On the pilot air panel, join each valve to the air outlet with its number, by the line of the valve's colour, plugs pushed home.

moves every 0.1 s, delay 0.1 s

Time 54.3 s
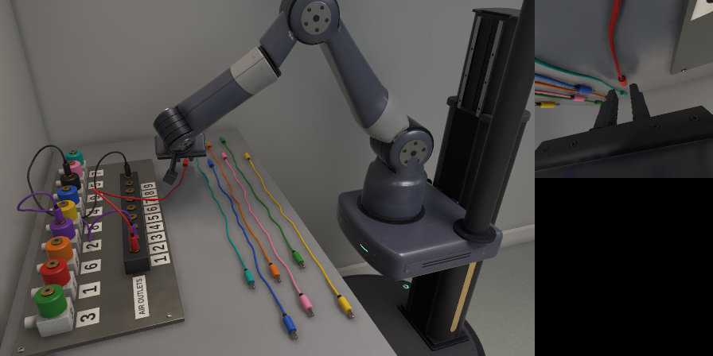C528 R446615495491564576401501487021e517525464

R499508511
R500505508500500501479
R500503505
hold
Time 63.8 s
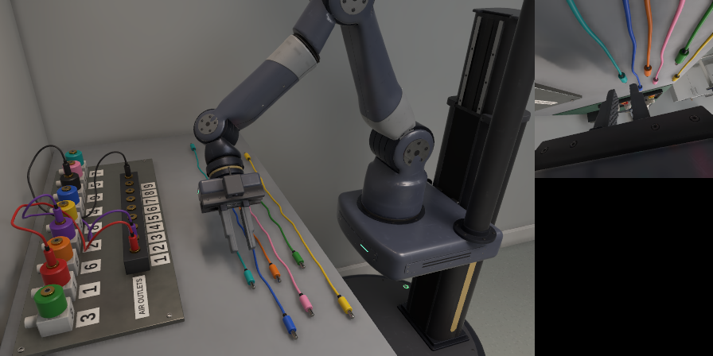C528 R489612397525564427595500532021e532515460

R506514484
R506512486
R505509489
R503507492500500500479
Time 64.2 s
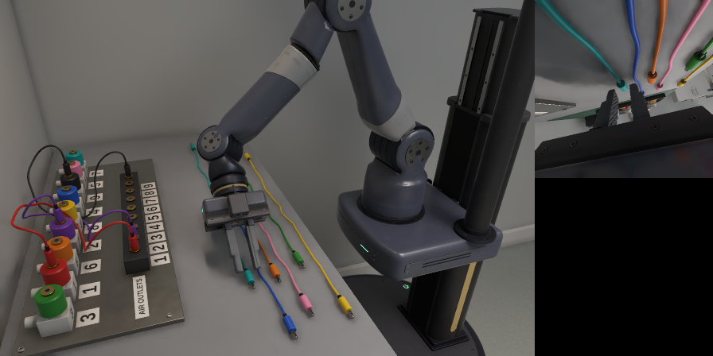C528 R491618391525564427595500532021e529517456

hold
hold
hold
R500498501500499501500
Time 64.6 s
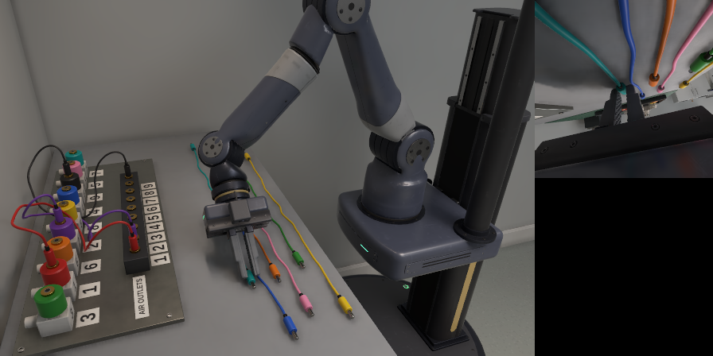C528 R492619389525564428595500532011e529518455

R498485502501497504500
R496470505503493509500
R490461513506488515500
R482460521508485519500
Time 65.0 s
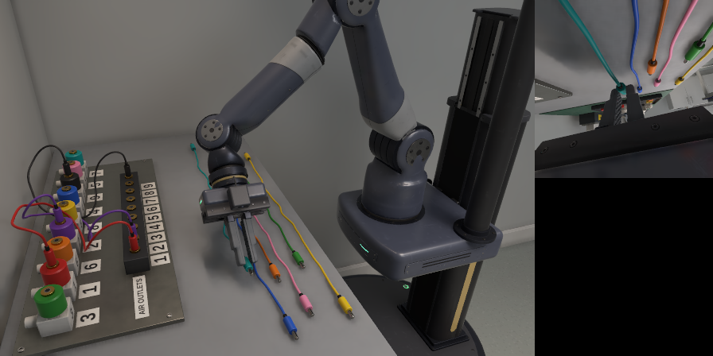C528 R490610391524569432591508540011e533515456

R477461527508483520500
R475463528508482521500
R474464529509482522500
R475465529509483522500
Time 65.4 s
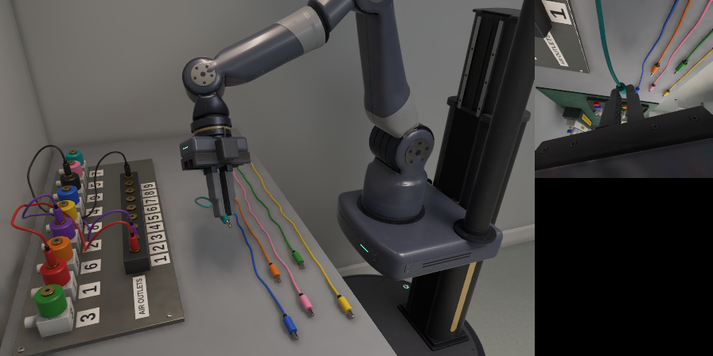C528 R480594402516583446572527564011e541510462

R475467529509482522500
R474472528509483521500
R471476529509483521500
R470482529508483521500
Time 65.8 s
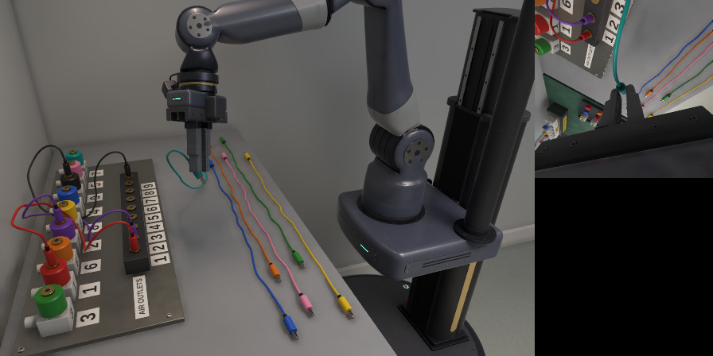C528 R470581413502591459545536582011e546508465

R469489530508482522500
R467494531509482522500
R466500531509483522500
R465505531509483522500
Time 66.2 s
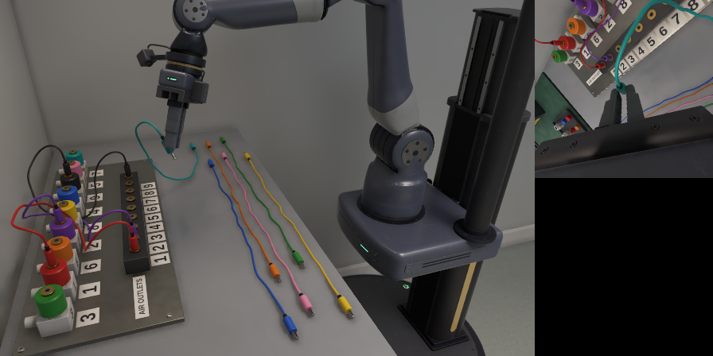C528 R454576428479593469504533594011e547508467

R463509532509483522500
R462512531508483521500
R463515530508483521500
R466518528508484520500
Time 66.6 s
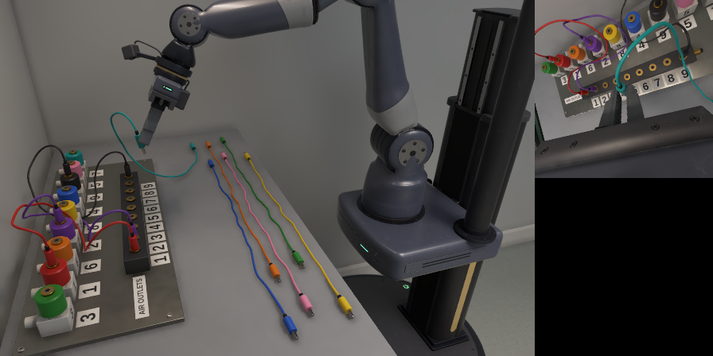C528 R437581441457586471470517594011e544508470

R475524520506489515500
R485530512504493510500
R493532504
R498530501501499502500
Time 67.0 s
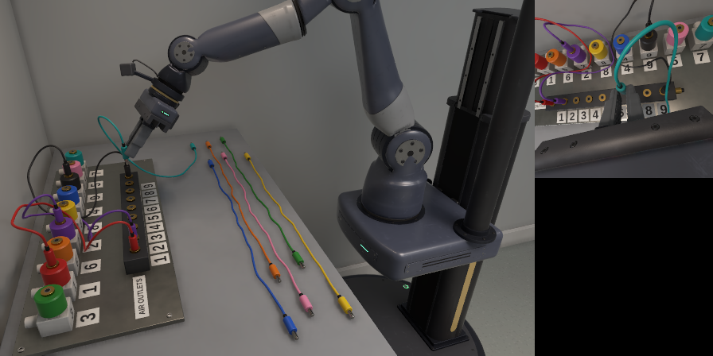C528 R427592449445578470454501589011e537511472

R499527500500499502500
R499523500
R500515500
R501504500500500500500
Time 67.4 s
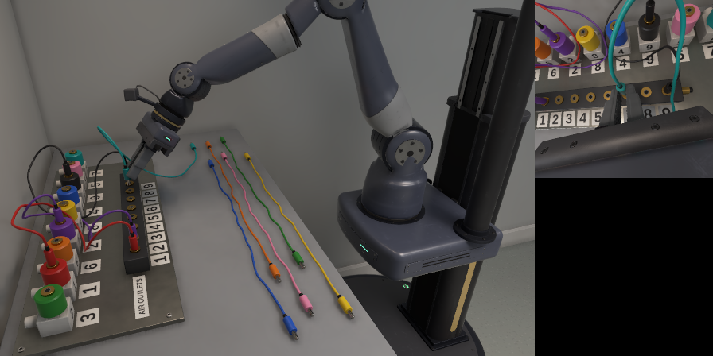C528 R426603449444577470453501588011e531514472

hold
hold
R501502500
R501504501
R501506501
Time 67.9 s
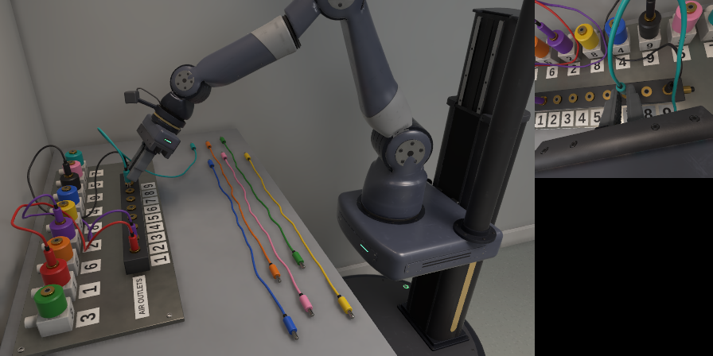C528 R426604449444577470453500588011e531514472

R501506501
R501509500
R501513500
R501515501
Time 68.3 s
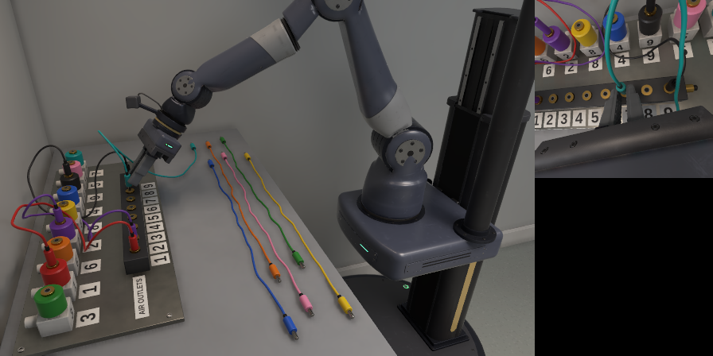C528 R426607449444577469453500588011e529515472

R501517501
R501515501
R501512501
R501505501502500497500
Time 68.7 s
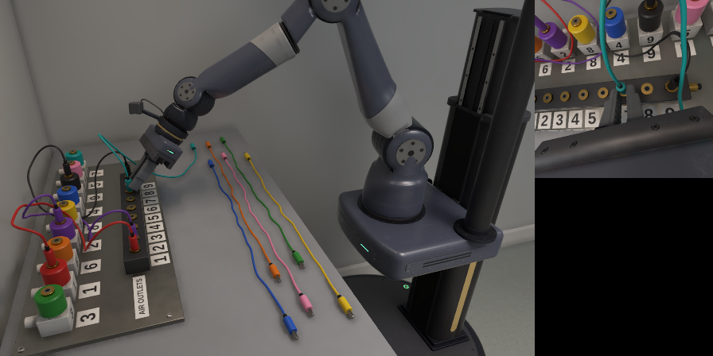C528 R426609449442575469453500588011e528516472

R501499501
R501497501
hold
hold
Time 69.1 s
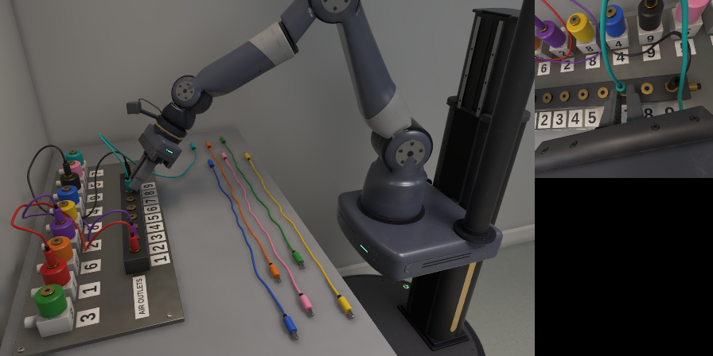C528 R426609449444577470453500588011e528516472

hold
R501497501500500500510
hold
hold
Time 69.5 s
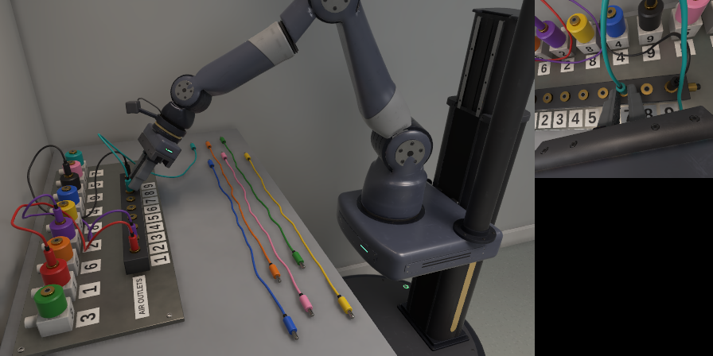C528 R426609449444577470453500588019e528516472

hold
R506493503501499500500
R514481508503498499500
R523468513505496498500
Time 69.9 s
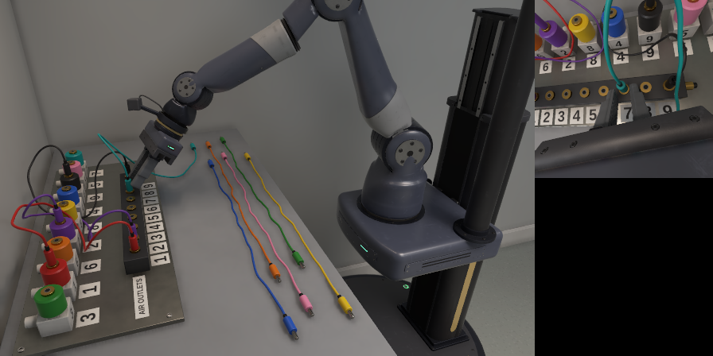C528 R427608449444577470452499588021e530515472

R530460516507495497500
R533455518508494496500
R534454520509494496500
R530460525513492495500
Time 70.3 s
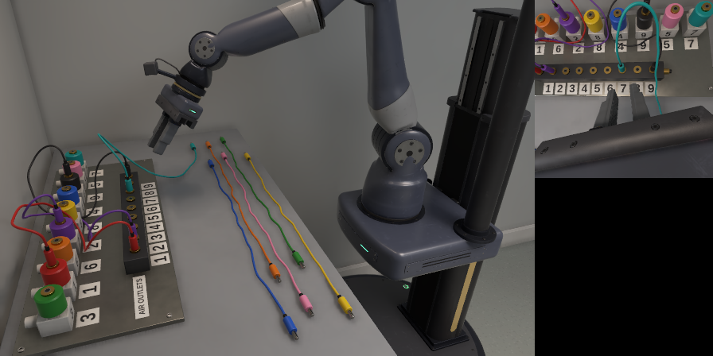C528 R441589457450583475445492583021e545508474

R524470531517488493500
R516482535521485491500
R508495535523484490500
R504507532523484490500
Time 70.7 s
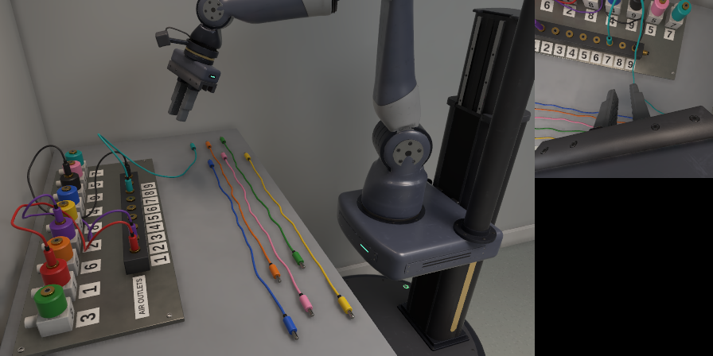C528 R450577471463592490429478567021e555505475

R502512530522485491500
R502515529523485491500
R502516528523484491500
R502517527523484491500
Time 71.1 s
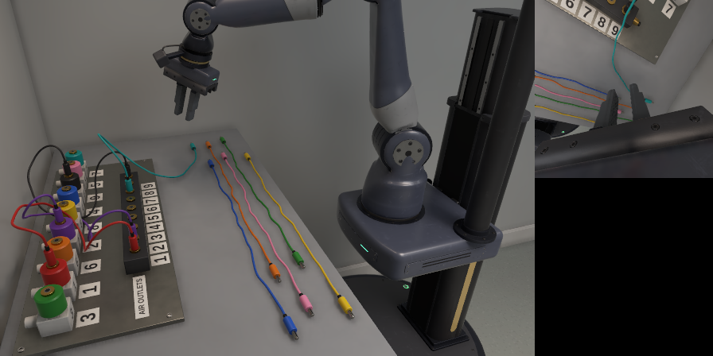C528 R451582482474596512414471543021e548507475

R502518527523485491500
R502518526522485491500
R502519526522485491500
R501520527523485491500
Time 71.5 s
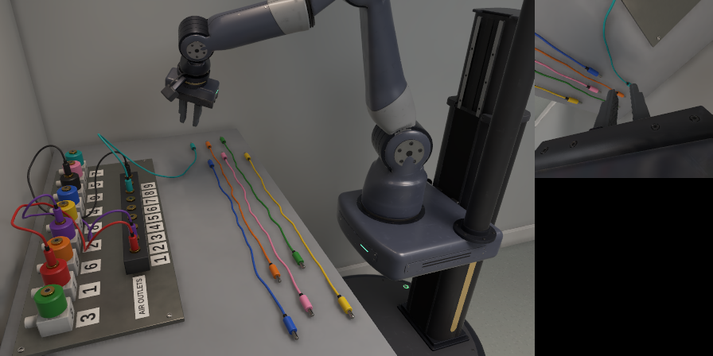C528 R452591496481589542403476507021e542509474

R501521527522484491500
R500524528521485492500
R498530531521486493500
R496531529517489494500
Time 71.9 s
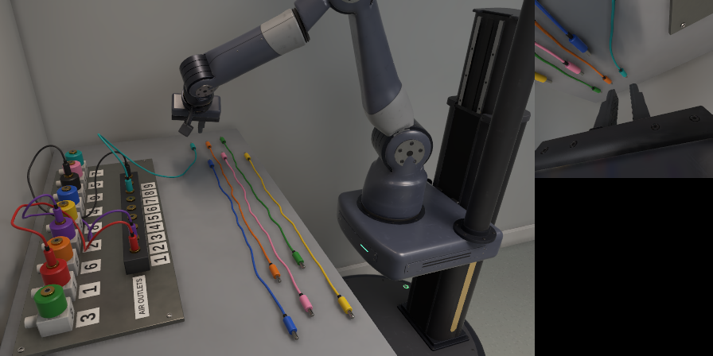C528 R452600506480576562402489482021e536512473

R495527523511492496500
R496518514506496498500
R499507506
hold
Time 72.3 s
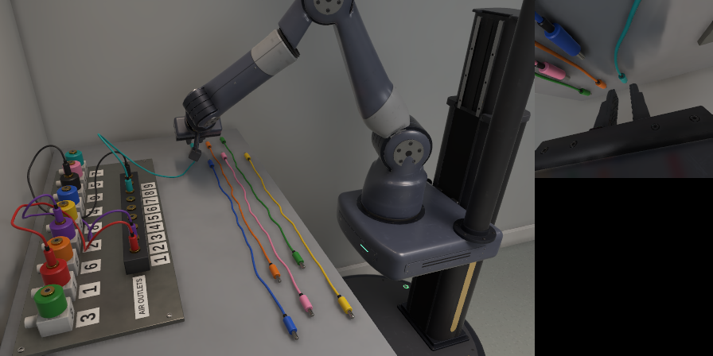C528 R449611516476565573405501468021e526517474

R501499500500500500500
hold
R499503505
R497509513
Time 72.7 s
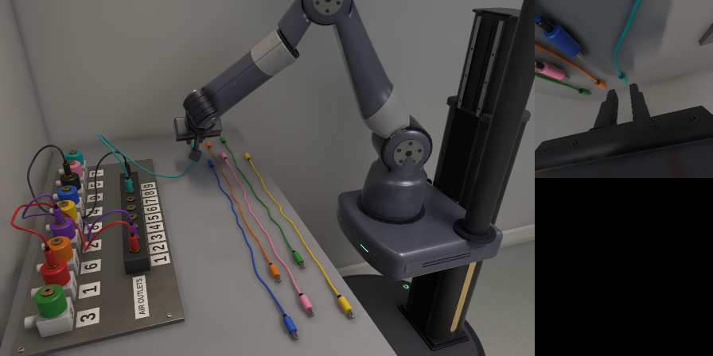C528 R449611516476564573405501468021e526517474

R495513518500499500500
R495513519
R496511516
R497509511
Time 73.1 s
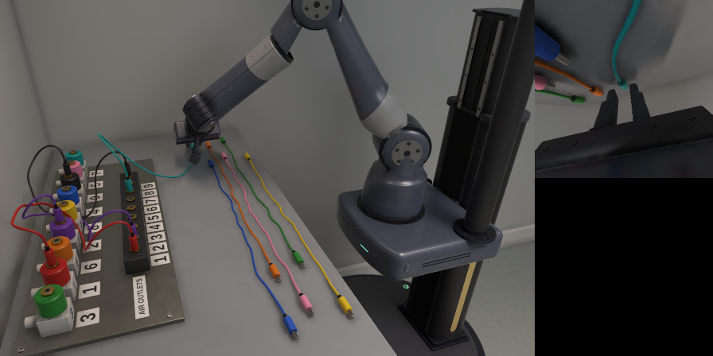C528 R447617524476564573405501467021e522520478

R499506506500500500479
hold
R501499501
hold
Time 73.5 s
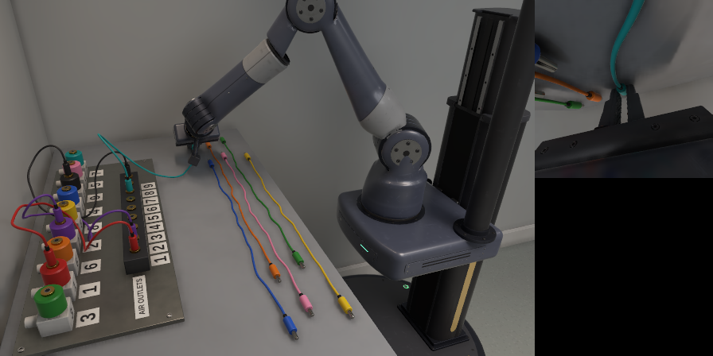C528 R446619526476564573406501467011e520521479

R499491499497501501500
R497476497493503502500
R488465492488507503500
R475464483481511504500
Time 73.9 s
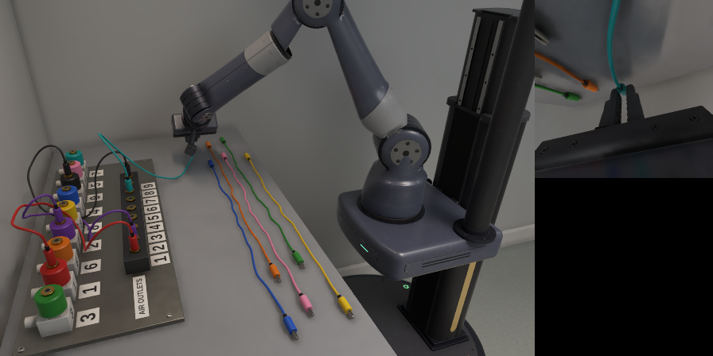C528 R445614526476568570405498469011e523519479

R465465476476513506500
R461467472475514507500
R459468470474514506500
R459469471474513506500
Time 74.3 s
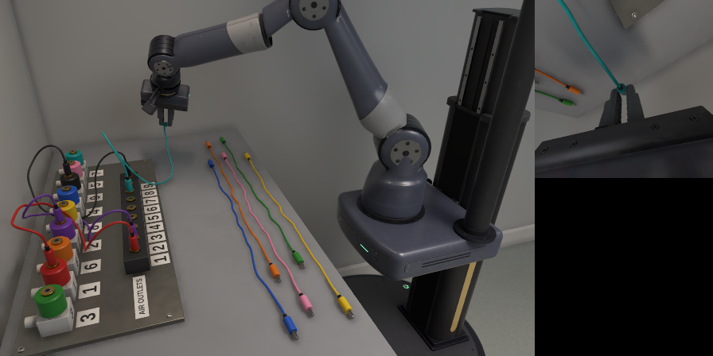C528 R429598514482588545402483495011e521520480

R460469471475514507500
R460470471475514507500
R464473472475513507500
R468477472474514507500
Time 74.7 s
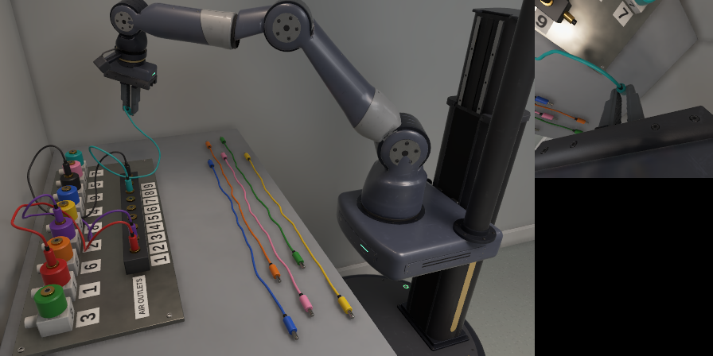C528 R412584501480597513405477523011e509531483

R474484473474514506500
R479492474475514506500
R479500476474515507500
R475509480474515507500
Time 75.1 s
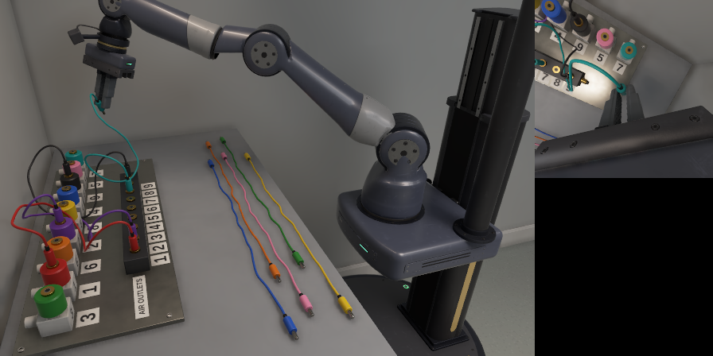C528 R400579489470594481415483550011e499545487

R469519483475514506500
R468528486479512505500
R474530491485509505500
R483529495491506503500
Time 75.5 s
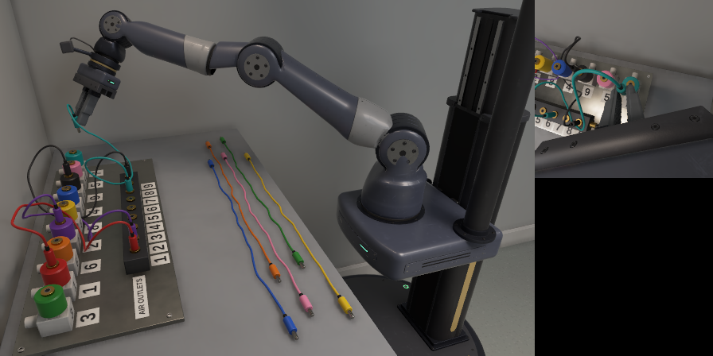C528 R388588482458580458427498569011e495552490

R492520498496503501500
R497509500
R500502500
hold
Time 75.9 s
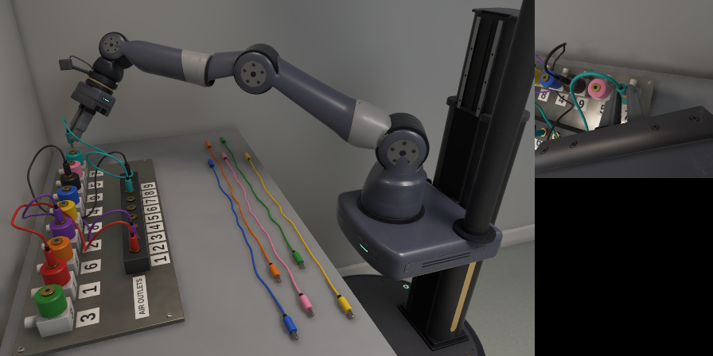C528 R384596481455577455430501571011e493556491

hold
hold
hold
hold
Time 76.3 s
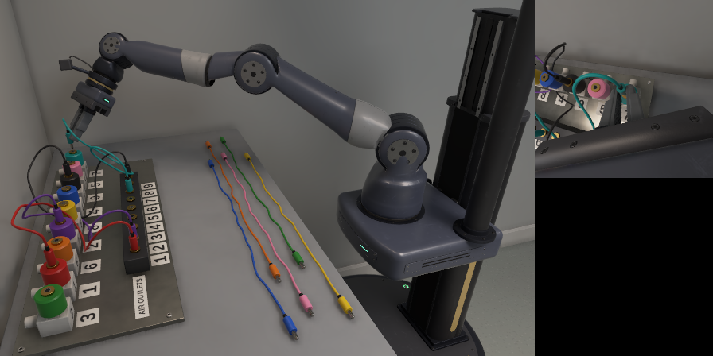C528 R384596481455577455430501571011e493556491

hold
R501501500500500501500
R501504500
R501505500
R500506500
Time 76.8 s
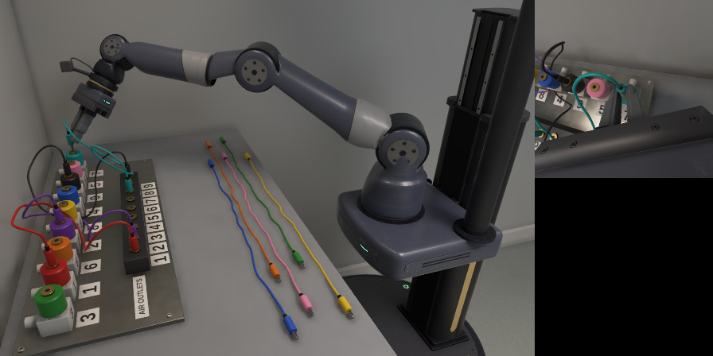C528 R384597481454577455430500571011e494555491

R501509500
R501512500
R501515500
R501517500
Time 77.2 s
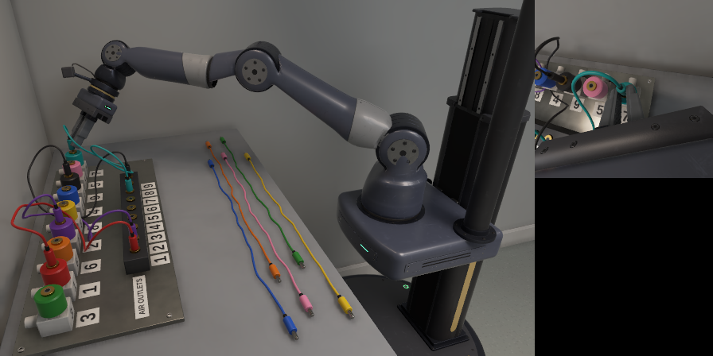C528 R384600480454576455430500571011e494555491

R501517500
R501512501
R501505501
R501498500
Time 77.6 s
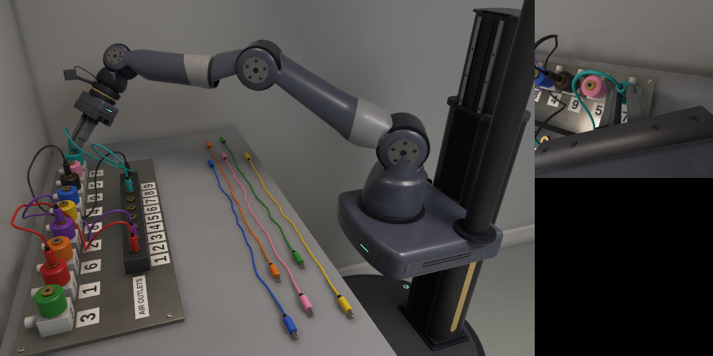C528 R384601480453575454430500571011e494554491

R501497500
hold
hold
R501497501500500501510
hold
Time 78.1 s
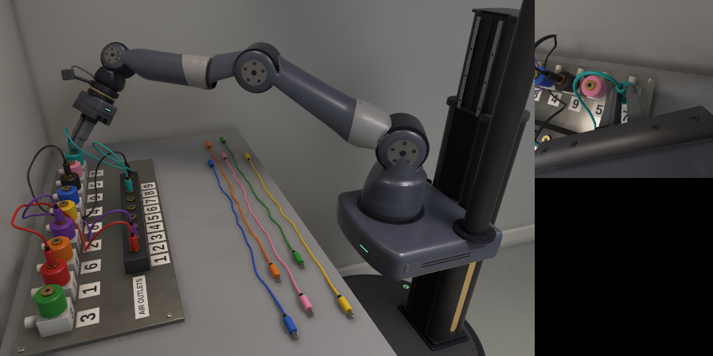C528 R384601480455577455430500571011e494555491

R501497501500500500500
hold
R505493503500501498500
R513480510499504496500
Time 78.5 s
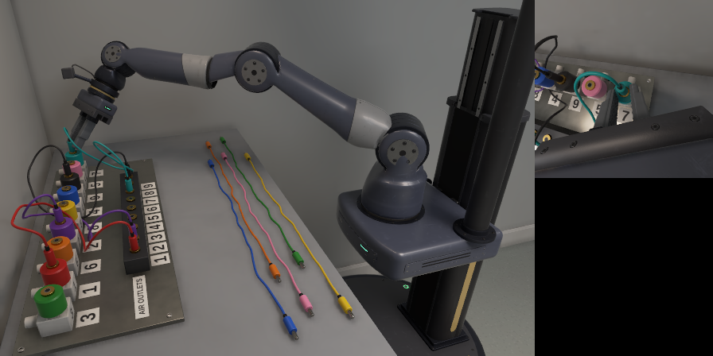C528 R384601481454577455430500571021e494555491

R521467518498507493500
R527457524497508490500
R533457518497510487500
R541460505497514484500
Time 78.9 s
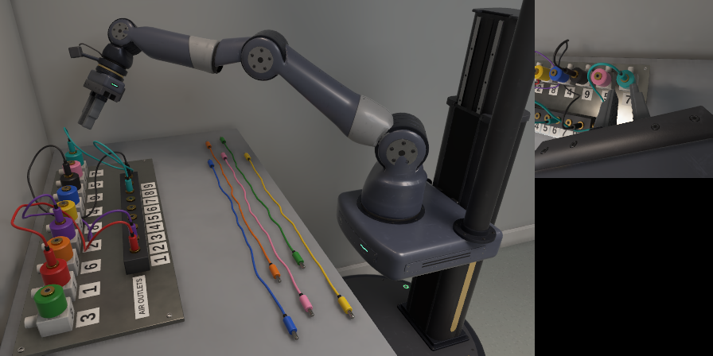C528 R392588488459580457437509577021e498548494

R547470486496515483500
R549485466495515482500
R547496454496515482500
R546499450496515482500
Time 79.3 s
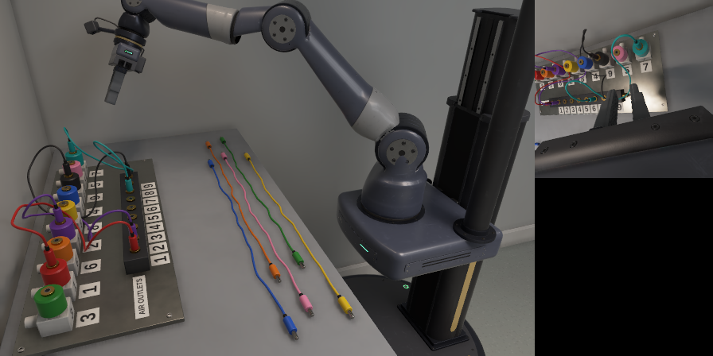C528 R411575483470587460460527588021e511531489

R545500451496514483500
R545500451495514483500
R545500450495515483500
R545499450496515482500
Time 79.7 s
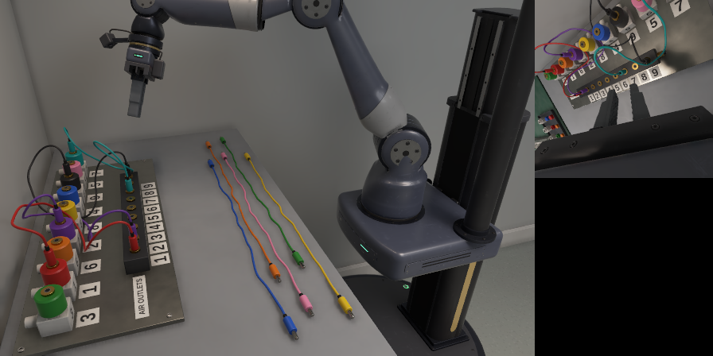C528 R431575461485590460490539591021e524518479

R545499450496514482500
R545500450495515482500
R543501451495515483500
R544503451495515483500
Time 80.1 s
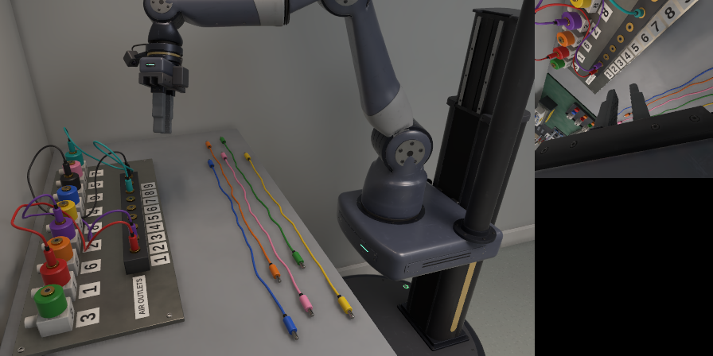C528 R451576439499590456522543588021e535512472

R544506450495515482500
R543509451495515482500
R542514452495515482500
R540518454495515482500
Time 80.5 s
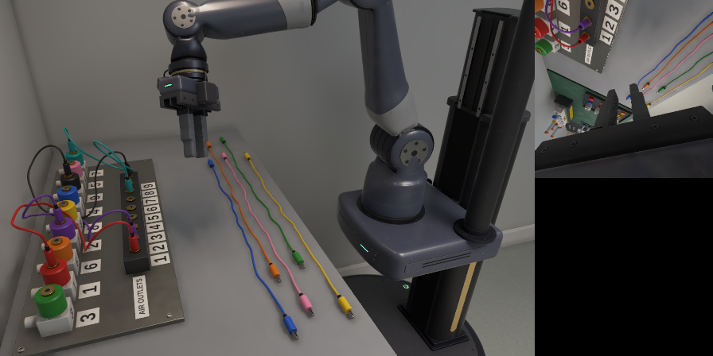C528 R470579417512586450552538576021e543509467

R539522455495515483500
R539527456494515483500
R537529457494515483500
R534530458495515483500
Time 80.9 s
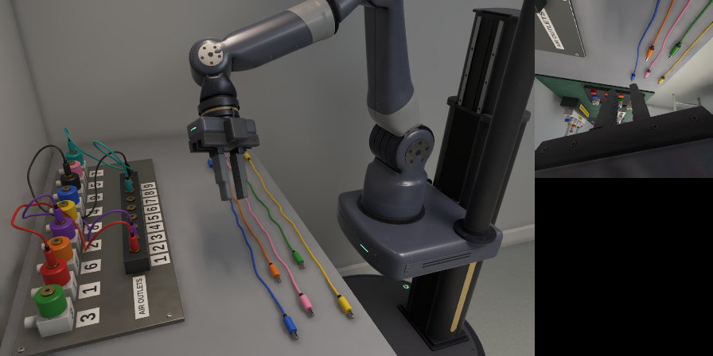C528 R488588397521577440577525559021e547508463

R531532460496514484500
R525534463496512486500
R517533468496511488500
R509528477497508491500
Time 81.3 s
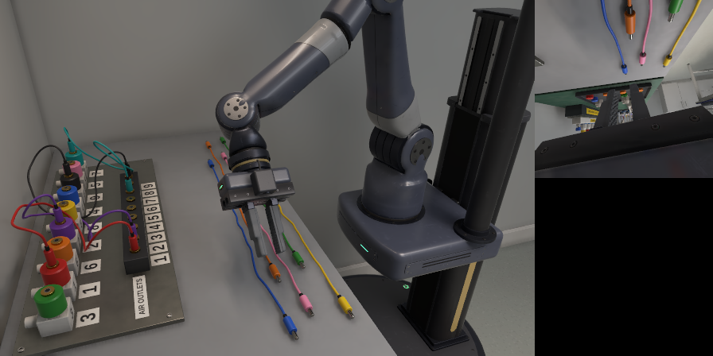C528 R502603380525568431591507541021e544511456

R504519486498505494500
hold
R500501500
hold
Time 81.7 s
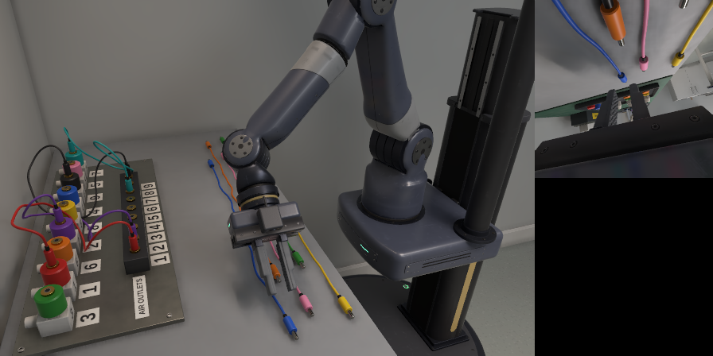C528 R505611372526564428595499533021e539514450

hold
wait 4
R502506493500499500500
R505512485
R506514483500498500500
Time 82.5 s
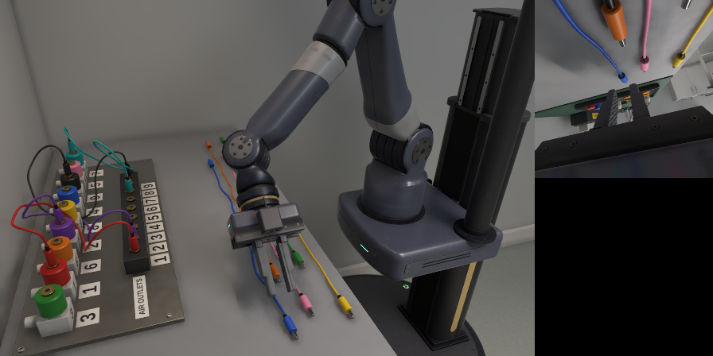C528 R505612371526564428594499533021e538515449

R506512485
R505509489
R503506493500500500479
R502503497
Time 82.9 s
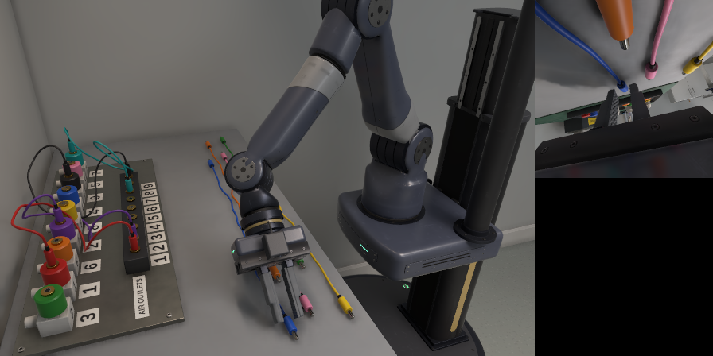C528 R507618365527564428594499535021e536518443

hold
hold
R500497501500499501500
R499484503501497505500
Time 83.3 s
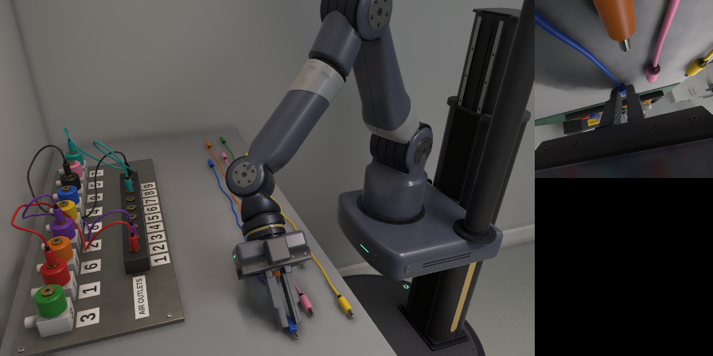C528 R508619364527564428594499535011e535519442

R496470506503493509500
R488461514505488514500
R479460521507485518500
R473461526508484521500
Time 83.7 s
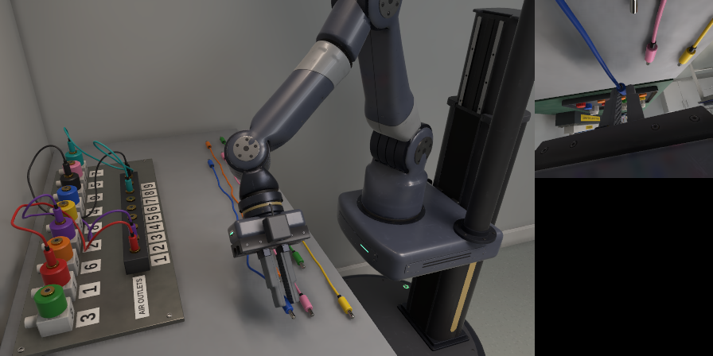C528 R505608366526571434589510545011e541514447

R471462529509483522500
R471463530509482522500
R471465529508482522500
R470467529508483521500
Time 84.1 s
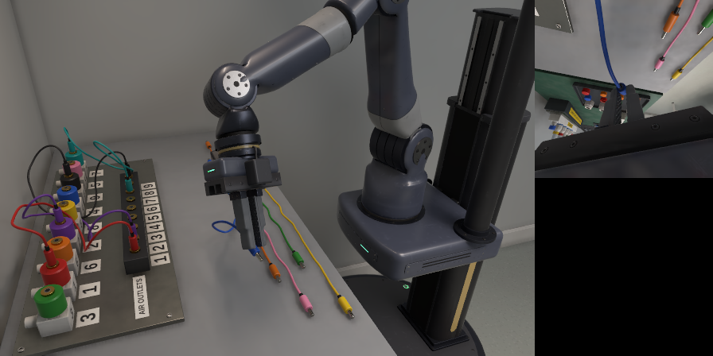C528 R494593377517583448571527565011e547510454

R470469529509483522500
R468476530509482522500
R467482530508482521500
R464489531508483522500
